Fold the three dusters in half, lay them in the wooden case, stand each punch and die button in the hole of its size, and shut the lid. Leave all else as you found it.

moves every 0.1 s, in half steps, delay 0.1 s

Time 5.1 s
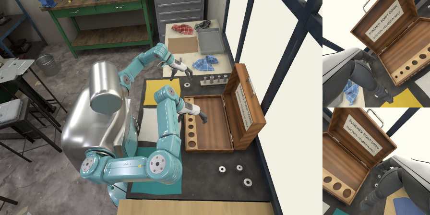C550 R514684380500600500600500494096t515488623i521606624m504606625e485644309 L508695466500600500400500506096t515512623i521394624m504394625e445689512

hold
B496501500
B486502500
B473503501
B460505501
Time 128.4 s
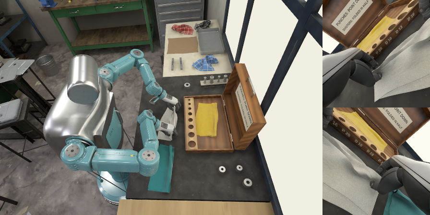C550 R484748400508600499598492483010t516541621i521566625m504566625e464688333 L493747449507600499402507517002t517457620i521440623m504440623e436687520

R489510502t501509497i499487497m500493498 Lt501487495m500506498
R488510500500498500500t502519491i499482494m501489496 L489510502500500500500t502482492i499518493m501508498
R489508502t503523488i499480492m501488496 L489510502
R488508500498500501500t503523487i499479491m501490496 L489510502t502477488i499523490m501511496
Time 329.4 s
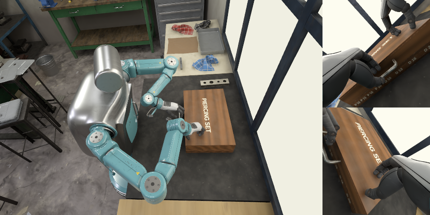C550 R518725383500600501590500544046t516516625i521578625m504578625e473674302 L500729422538592498408538505022t515471625i521435625m504434626e494684487

R499512498 L507466500500500512500e502470513
R498502497t499493500i500505501m500506501 L510462501502500513500e503450512
R495492492t499485499i500510500m500513500 L514460503501500516500t500507500i500493500m500493500e500436519
R495476484t499479499i500515500m500521500 L517458504500500519500t500512500i500488500m500488500e495432525
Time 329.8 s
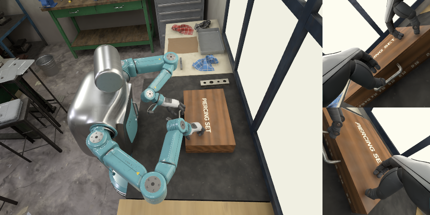C550 R518725383499600500590500544049t516515625i521579625m504579625e473674302 L500722422531595498405531505028t515475625i521431625m504431626e494678489

R491460479t500482500i500516500m500519499 L520456506503500522500t500516500i500484500m500484500e490432528
R490452473t500485499i500517499m500515499 L522458505501500523500t500518500i500483500m500483500e486440530
R489450472i500512499m500509500 L525462505501500523500t500519500i500482500m500482500e485458529
R490452473 L525468505501500523500t500518499i500485500m500482499
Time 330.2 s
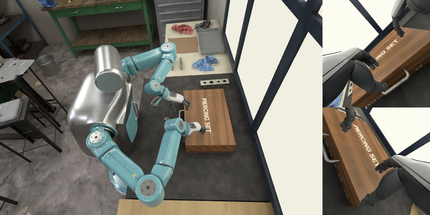C550 R516718379500600501590500544094t515492624i521600625m504602625e469671298 L504713423516599499401516505061t515491625i521415626m504415626e493664494

R489460476 L522476505500500519500t500515498i500486498m500485499
R492470481 L517484504502500513500
R495482489 L510490501501500509500i500495499
R498490494 L504494499
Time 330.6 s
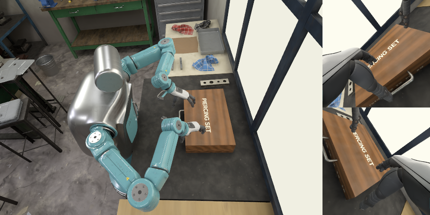C550 R514709374500600501590500544096t515488623i521604625m504607625e465667294 L508708424502600500400502506096t515511623i521396624m504395625e491660498

hold
hold
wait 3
L498500501
hold
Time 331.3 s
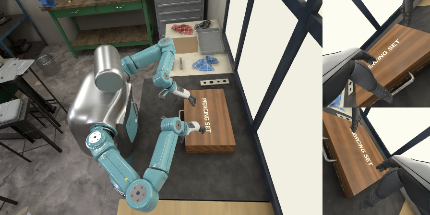C550 R514708373500600501590500544096t515488623i521604625m504607625e465666294 L508707424501600500400501505096t515512623i521394624m504394625e491660498

hold
hold
B497500500
B488500500
L498500501 B475500500
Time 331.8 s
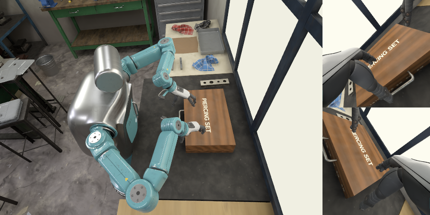C550 R514708373500600501590500544096t515488623i521604625m504607625e464666294 L508707424501600500400501505096t515512623i521394624m504394625e490660498

R496496501 B461500500
B450500500
B444500500
B441500500
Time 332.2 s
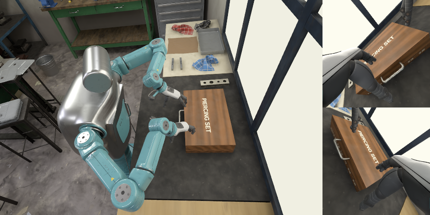C550 R498708374500600501590500544096t515488623i521604625m504607625e449666295 L492707425500600500400500505096t515512623i521394624m504394625e475660499

B443500500
B448500500
B456500500
B467500499
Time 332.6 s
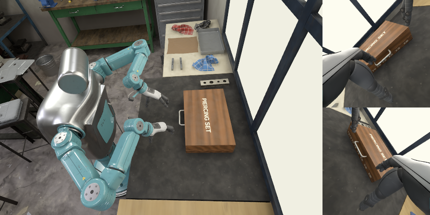C550 R472707375500600501590500544096t515488623i521604625m504607625e423666296 L467707427501600500400501505096t515512623i521394624m504394625e449660501

B480500499
hold
hold
B500500500
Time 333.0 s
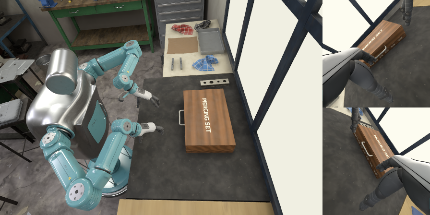C550 R462707376500600501590500543096t515488623i521604625m504607625e413666297 L456707427501600500400501506096t515512623i521394624m504394625e439660501

hold
hold
hold
hold
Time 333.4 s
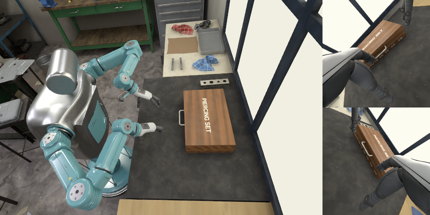C550 R462707376500600501590500543096t515488623i521604625m504607625e413666297 L457707427501600500400501506096t515512623i521394624m504394625e439660501

hold
hold
hold
hold
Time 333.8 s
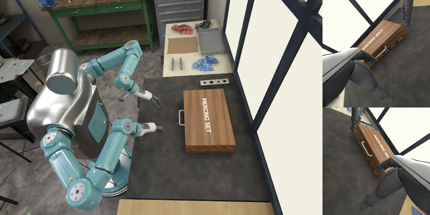C550 R462708376500600501590500543096t515488623i521604625m504607625e413666297 L457707427501600500400501506096t515512623i521394624m504394625e439660501

hold
hold
hold
hold
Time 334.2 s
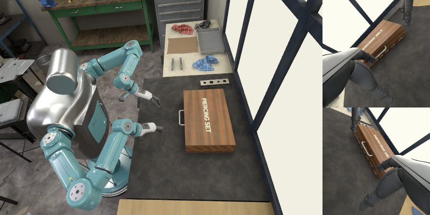C550 R462708376500600501590500543096t515488623i521604625m504607625e413666297 L457707427501600500400501506096t515512623i521394624m504394625e439660501

done
